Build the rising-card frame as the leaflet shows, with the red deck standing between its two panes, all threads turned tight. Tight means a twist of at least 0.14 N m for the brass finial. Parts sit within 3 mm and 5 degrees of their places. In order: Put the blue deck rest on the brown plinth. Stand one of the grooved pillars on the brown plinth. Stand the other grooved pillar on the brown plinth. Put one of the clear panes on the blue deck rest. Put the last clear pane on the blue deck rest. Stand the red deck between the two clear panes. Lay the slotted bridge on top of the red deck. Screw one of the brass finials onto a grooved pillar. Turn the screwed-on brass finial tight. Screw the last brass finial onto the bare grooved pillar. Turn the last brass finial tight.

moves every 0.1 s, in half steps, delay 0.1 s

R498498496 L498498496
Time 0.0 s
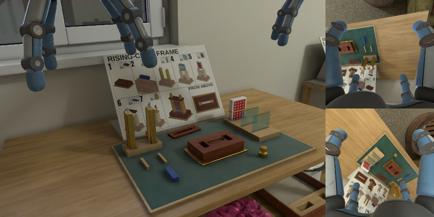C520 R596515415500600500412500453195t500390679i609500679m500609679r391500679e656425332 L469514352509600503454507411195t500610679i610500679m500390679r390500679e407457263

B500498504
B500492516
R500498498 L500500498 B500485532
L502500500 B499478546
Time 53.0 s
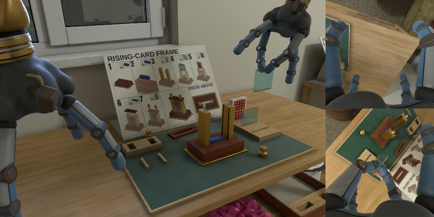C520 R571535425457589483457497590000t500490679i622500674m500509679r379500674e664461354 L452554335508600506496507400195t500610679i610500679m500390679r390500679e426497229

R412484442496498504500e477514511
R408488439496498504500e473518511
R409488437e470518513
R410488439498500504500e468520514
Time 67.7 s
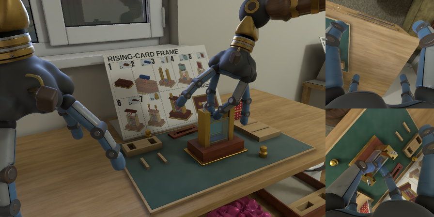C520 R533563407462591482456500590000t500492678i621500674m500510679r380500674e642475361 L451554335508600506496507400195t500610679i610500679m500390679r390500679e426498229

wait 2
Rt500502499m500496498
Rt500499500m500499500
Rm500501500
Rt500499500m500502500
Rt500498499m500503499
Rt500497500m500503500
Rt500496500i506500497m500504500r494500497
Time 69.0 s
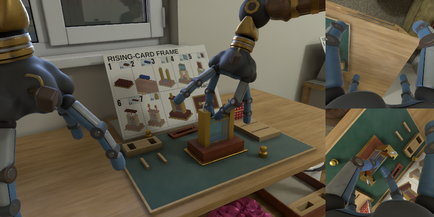C520 R533563407462591482456499590011t500485678i633500668m500516679r365500666e642475361 L451554335508600506496507400195t500610679i610500679m500390679r390500679e426498229

R500484498r499500499
R500466496r499500499
R498446496i502500498r495500496
R498434498i504500497r493500494e510472517
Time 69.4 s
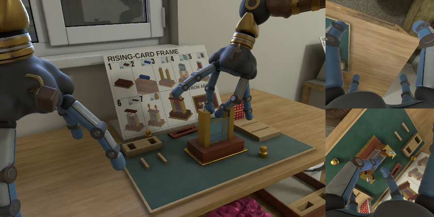C520 R533559407462591482456499590012t500484679i641500662m500516679r362500665e643473361 L451554335508600506496507400195t500610679i610500679m500390679r390500679e426498229

R500430498i504500497r491500492e512468519
R500440498i503500498r495500496e508476515
R500460498r495500496e503484510
R498478498r497500497
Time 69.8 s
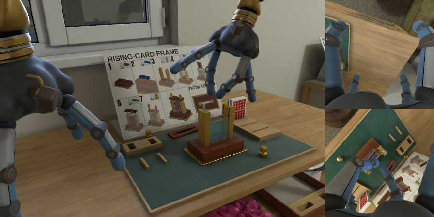C520 R533545407462591482456499590012t500484679i645500658m500516679r357500660e647468364 L451554335508600506496507400195t500610679i610500679m500390679r390500679e426498229

R498490498r499500499
Rr498500498
hold
hold
Rt500495502i499500501m500505502r499500499
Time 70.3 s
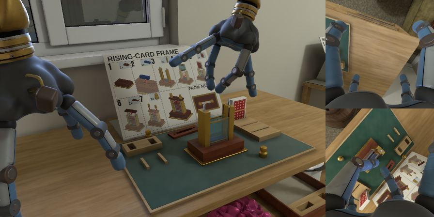C520 R533543407462591482456500590012t500484679i646500658m500516679r356500659e647466364 L451554335508600506496507400195t500610679i610500679m500390679r390500679e426498229

Rt500473508i490500508m500527508r508500506
Rt500445509i478500515m500560508r520500513
Rt500431502i470500518m500579500r523500514
Rt500439493i475500513m500560495r524500512
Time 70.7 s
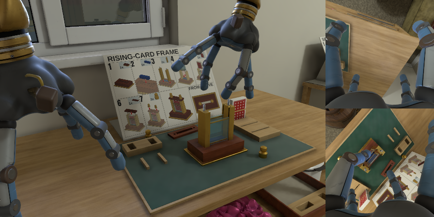C520 R533543407462591482456500590096t500442689i630500669m500557688r371500671e647466364 L451554335508600506496507400195t500610679i610500679m500390679r390500679e426498229

Rt500460490m500539490r515500506
Rt500480493m500517494
hold
hold
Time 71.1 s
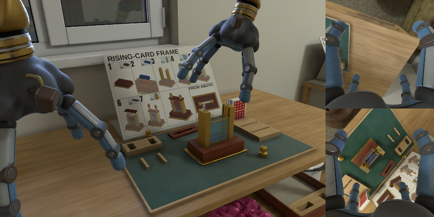C520 R533543407462591482456500590195t500390679i611500679m500608680r390500679e647466364 L451554335508600506496507400195t500610679i610500679m500390679r390500679e426498229

Rt500501500i499500500
R502496498t500508501i496500500m500497500r503500500
R506494505498504500500t500514501i491500500m500492500r509500500
R512494517496510498500i489500500m500489500r512500500
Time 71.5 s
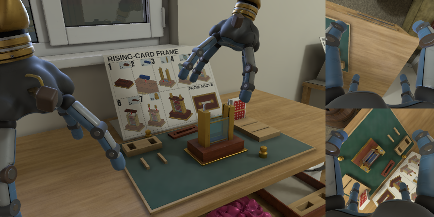C520 R533543407462591482456500590193t500395679i607500679m500607679r393500679e647466364 L451554335508600506496507400195t500610679i610500679m500390679r390500679e426498229

R527506543495520491500t500508499i489500499m500490499r511500499
R545520568491530487500t500505499i490500499m500490499r511500499
R555532585490540485500t500504500i489500500m500490500r511500500e479488522
R560540593490544483500t500505500i488500500m500488500r513500500e473486527
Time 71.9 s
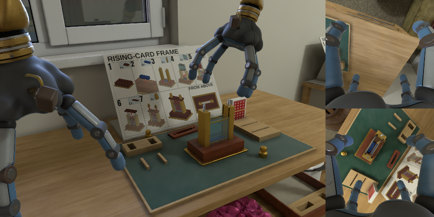C520 R541546419465592483473508596167t500406679i592500679m500592679r409500679e646465366 L451554335508600506496507400195t500610679i610500679m500390679r390500679e426498229

R561542596490546481500t500507500i488500500m500488500r513500500e465490528
R562542594490548481500t500508500i488500500m500489500r512500500e456492529
R560542591494546483500t500508500i488500500m500488500r513500500e452492531
R555538585496542485500t500508500i488500500m500488500r512500500e450490529
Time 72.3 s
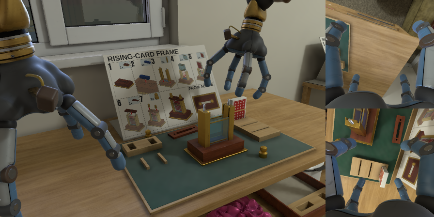C520 R556557443473595485514519597141t500416679i576500679m500577679r426500679e637463373 L451554335507600506496507400195t500610679i610500679m500390679r390500679e426498229

R541526561497530488500t500509500i488500500m500488500r512500500
R526514535501518492500t500509500i488500500m500488500r512500500
R511506513503510494500t500509500i488500500m500488500r512500500
Rt500511500i488500500m500488500r512500500
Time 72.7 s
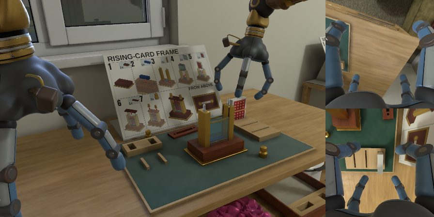C520 R562561453476596487530520593118t500426679i563500679m500564679r439500679e631462376 L451555335508600506496507400195t500610679i610500679m500390679r390500679e426497229

R498496498t500512500i488500500m500488500r512500500
Rt500512500i488500500m500488500r512500500
Rt500512500i488500500m500488500r512500500
Rt500512500i488500500m500488500r512500500
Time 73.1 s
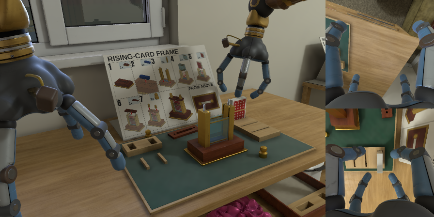C520 R562561453477597488531519593088t500441679i548500679m500549679r454500679e631461376 L451554335508600506496507400195t500610679i610500679m500390679r390500679e426497229

Rt500512500i488500500m500487500r512500500
Rt500512500i488500500m500487500r511500500
Rt500513500i494500500m500494500r505500500
Rt500513500i495500500m500495500r504500500
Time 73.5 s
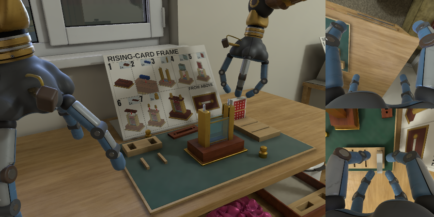C520 R562561453477597488531519593054t500459679i533500679m500533679r468500679e631461376 L451554335508600506496507400195t500610679i610500679m500390679r390500679e426497229

R498498498t500501499i497500499m500496499r503500499
Rt500502498i491500497m500491497r508500497
R498498496t500504500i499500500m500499500r501500500
R498506496t500503500i498500499m500498499r501500499
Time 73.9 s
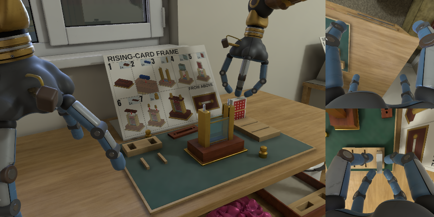C520 R562561453477597488531519593043t500464678i527500678m500527678r473500677e631462376 L451554335508600506496507400195t500610679i610500679m500390679r390500679e426497229

R500516496502500502500t500504499i496500498m500495498r504500498
R500526498t500502501i502500501m500502501r498500501
R502530498t500501500i500500501m500501500r500500501
R498522496t500503499i496500499m500497499r504500499
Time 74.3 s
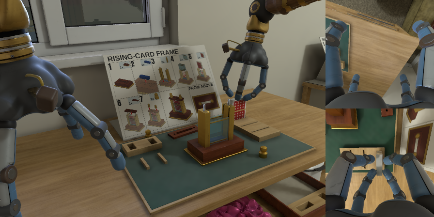C520 R562566453476596489531519593038t500469679i527500678m500527678r473500678e630463375 L451554335508600506496507400195t500610679i610500679m500390679r390500679e426497229

R500510496500500500500t500501500i503500501m500503501r497500501
R500500498t500500501i504500501
hold
hold
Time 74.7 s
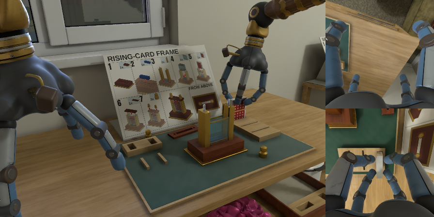C520 R562569453476596488531519593041t500470679i530500679m500530679r470500679e628465375 L451554335508600506496507400195t500610679i610500679m500390679r390500679e426497229

Rm500500501r500500501
Rt500505500i495500500m500495500r505500500
hold
Rt500505500i495500500m500494500r506500500
Rt500505500i495500500m500495500r505500500
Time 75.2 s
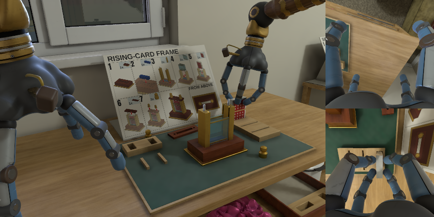C520 R562569453476596488531519593032t500474679i526500679m500526679r474500679e628465375 L451554335508600506496507400195t500610679i610500679m500390679r390500679e426497229

Rt500505500i495500500m500494500r505500500
Rt500501499i499500499m500498499r502500499
Rt500503498i495499497m499494497r506501497
Rt500506496i491499495m499490494r510501495
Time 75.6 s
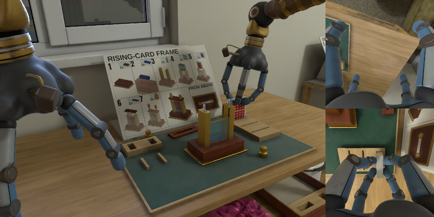C520 R562569453476596488531519593027t500477679i524501679m501523679r477499679e628465375 L451554335508600506496507400195t500610679i610500679m500390679r390500679e426497229

Rt500508496i488499494m499487493r512501494
hold
R500490496i491497496m497490496r510503495
R500480496
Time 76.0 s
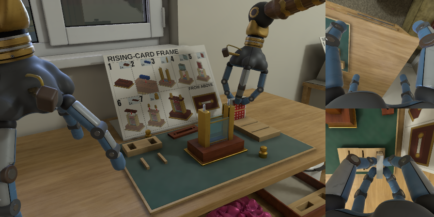C520 R562568453476596488531519593022t500478678i521502677m502520678r479498678e628465375 L451554335508600506496507400195t500610679i610500679m500390679r390500679e426497229

R497464494i492495496m496491496r509504495e511484505
R493446487r509505495e521478506
R483436470e530482497
R472434448498498502500e535490490
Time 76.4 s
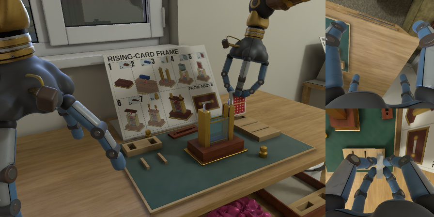C520 R561560452476596489531519593022t500478678i521502678m502520678r480498678e632462375 L451554335508600506496507400195t500610679i610500679m500390679r390500679e426498229

R460436431498498504500i491494495m495491495e536494486
R455438422498500504500e534496486
R451438416498500504500e528496487
R452440414496500504500i492493496m494492496r509506496e519500488
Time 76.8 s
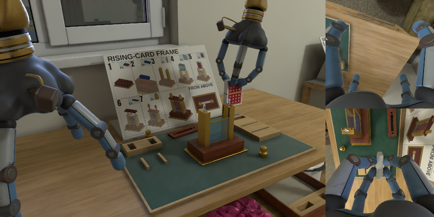C520 R553546437474596489530519593022t500478678i521502677m502520678r479498678e642460372 L451554335508600506496507400195t500610679i610500679m500390679r390500679e426498229

R451438416496500504500e513500491
R451438416496498504500e508498497
R451440418496498504500i492492496r510507495e506496499
R451442418496498504500e500498502
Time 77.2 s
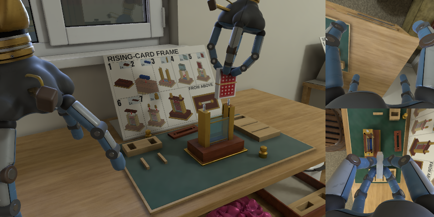C520 R542533419472595487530521593023t500478678i521501677m502520678r479498678e648460369 L451554335508600506496507400195t500610679i610500679m500390679r390500679e426498229

R458458429e496502502
R468484446498500504500e492508499
R480512467m493492496r510508495
R492534485
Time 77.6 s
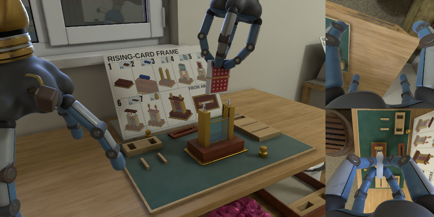C520 R534527405470595486529523593023t500478678i521501678m502520678r479498678e648460368 L451554335508600506496507400195t500610679i610500679m500390679r390500679e426498229

R498536496
R500524498
R500512496
R500504496m492491496
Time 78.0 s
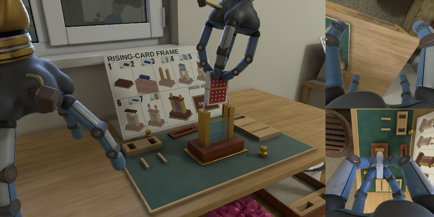C520 R534534405470594485529524593023t500478678i521501678m502520678r479498678e647464366 L451554335508600506496507400195t500610679i610500679m500390679r390500679e426498229

hold
hold
R500500498
R500502498
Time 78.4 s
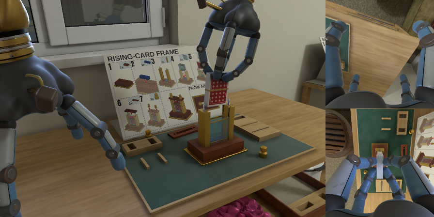C520 R534534404470594486529523593023t500478678i521501678m502520678r479498678e647464366 L451554335508600506496507400195t500610679i610500679m500390679r390500679e426498229

R500504498500498498500
R502506498
R502506498
R504504498
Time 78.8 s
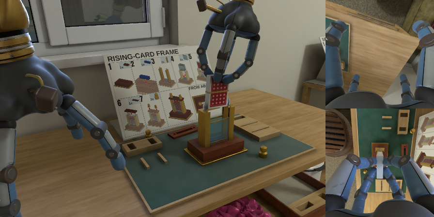C520 R534536405471595485528523593023t500478678i521501678m502520678r479498678e647465366 L451554335508600506496507400195t500610679i610500679m500390679r390500679e426498229

R504504498
R502504498
R498506498500500498500
R496508498502500496500
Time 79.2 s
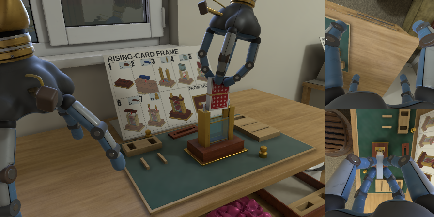C520 R535538405471595485528523593023t500478678i521501678m502520678r479498678e647465365 L451554335508600506496507400195t500610679i610500679m500390679r390500679e426498229

R494510495503500494500
R493508493503500492500
R494506495503500494500
R498502496502500496500e491492511
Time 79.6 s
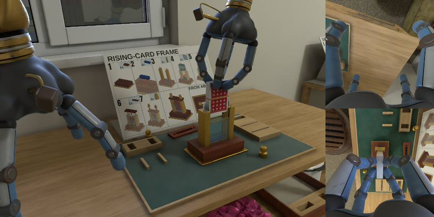C520 R533540405475596487529520594023t500478678i521501678m502520678r479498678e644465367 L451554335508600506496507400195t500610679i610500679m500390679r390500679e426498229

hold
Rm492491495
Rt501507497
R498498498
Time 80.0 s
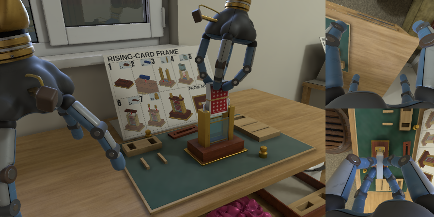C520 R534541404477596487529519594023t500478678i521501678m502520678r479498678e644464368 L451554335508600506496507400195t500610679i610500679m500390679r390500679e426498229

hold
R498502496
R500508496502500500500t501507496
R500518498
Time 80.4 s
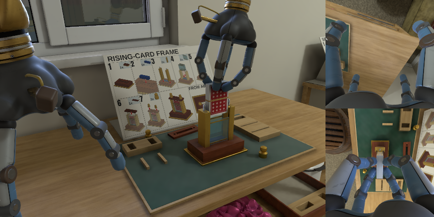C520 R533541404476596488529519594023t500478678i521501678m502520678r479498678e644464368 L451554335508600506496507400195t500610679i610500679m500390679r390500679e426498229

R498528498
R498536498
R500542496
R500544496e488514497
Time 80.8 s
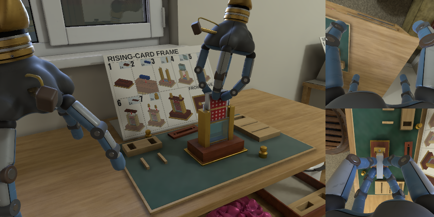C520 R533548404476596488529519594023t500478678i521501678m502520678r479498678e643468366 L451554335508600506496507400195t500610679i610500679m500390679r390500679e426498229

R500542498
R500534498502500500500
R500526496
R500516498
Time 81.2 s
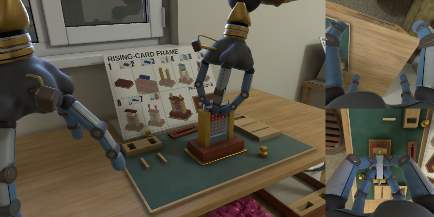C520 R533558404476596488529519594023t500478678i521501678m502520678r479498678e641471364 L451554335508600506496507400195t500610679i610500679m500390679r390500679e426498229

R500508498
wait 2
Rt501507496
Rt501507496
Rt501507496
